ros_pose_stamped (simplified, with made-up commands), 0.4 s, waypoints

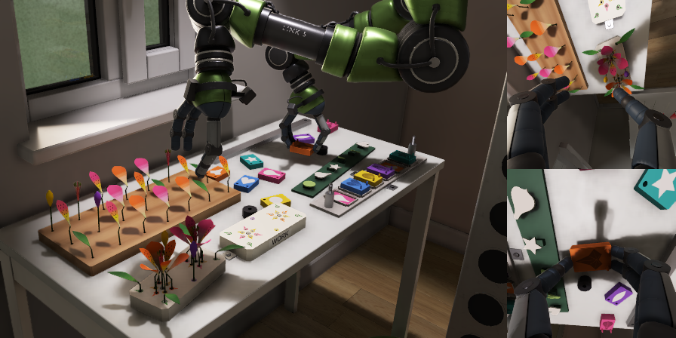R 450 -95 49, 0 0 -100, 98 22 0, 52, tips 0 -35 145, 12 35 146, -12 35 147. L 317 422 221, 24 14 -96, -92 35 -18, 64, tips 0 41 146, 12 -40 147, -12 -40 147. Base. Camera -318 1021 608, 58 -69 -43, -76 -65 4
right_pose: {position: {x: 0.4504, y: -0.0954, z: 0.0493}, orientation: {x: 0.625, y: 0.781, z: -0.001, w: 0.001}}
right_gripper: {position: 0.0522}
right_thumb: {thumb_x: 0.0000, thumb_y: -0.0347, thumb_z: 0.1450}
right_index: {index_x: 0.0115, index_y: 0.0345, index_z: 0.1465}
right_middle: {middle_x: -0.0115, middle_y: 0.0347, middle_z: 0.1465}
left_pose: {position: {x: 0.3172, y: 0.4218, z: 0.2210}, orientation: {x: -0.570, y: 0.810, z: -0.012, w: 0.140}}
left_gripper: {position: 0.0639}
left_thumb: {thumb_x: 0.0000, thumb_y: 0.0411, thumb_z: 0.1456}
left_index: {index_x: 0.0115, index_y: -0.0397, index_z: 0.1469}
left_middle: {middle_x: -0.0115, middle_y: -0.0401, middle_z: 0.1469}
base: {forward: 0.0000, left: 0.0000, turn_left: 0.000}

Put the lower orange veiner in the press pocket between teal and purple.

right_pose: {position: {x: 0.4008, y: -0.1237, z: 0.0671}, orientation: {x: 0.302, y: 0.953, z: 0.001, w: 0.003}}
right_gripper: {position: 0.0372}
right_thumb: {thumb_x: 0.0000, thumb_y: -0.0283, thumb_z: 0.1439}
right_index: {index_x: 0.0115, index_y: 0.0284, index_z: 0.1453}
right_middle: {middle_x: -0.0115, middle_y: 0.0285, middle_z: 0.1454}
left_pose: {position: {x: 0.3170, y: 0.4217, z: 0.2211}, orientation: {x: -0.570, y: 0.810, z: -0.012, w: 0.140}}
left_gripper: {position: 0.0643}
left_thumb: {thumb_x: 0.0000, thumb_y: 0.0406, thumb_z: 0.1456}
left_index: {index_x: 0.0115, index_y: -0.0394, index_z: 0.1469}
left_middle: {middle_x: -0.0115, middle_y: -0.0400, middle_z: 0.1469}
base: {forward: 0.0000, left: 0.0001, turn_left: 0.000}
